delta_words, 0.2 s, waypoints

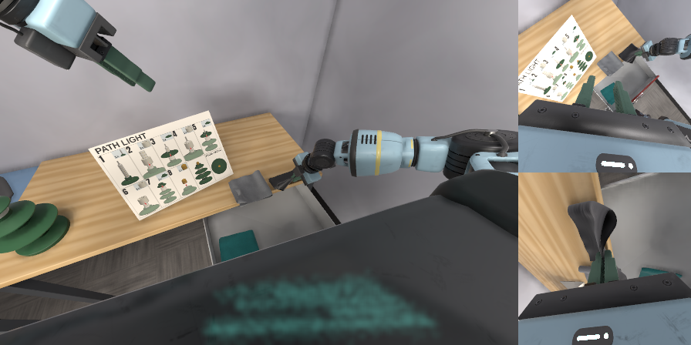R 149 554 457, -25 92 30, 36 37 -85, 3. L -207 116 312, 28 83 49, 87 1 -50, 35. Base. Head -17 49. Camera 1434, 0 75 66, 100 0 0

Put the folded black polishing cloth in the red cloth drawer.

R right 2 up 11 near 4 tipnear 5 tipright 2 close 3 L right 0 tipaway 0 B500500500 E501499
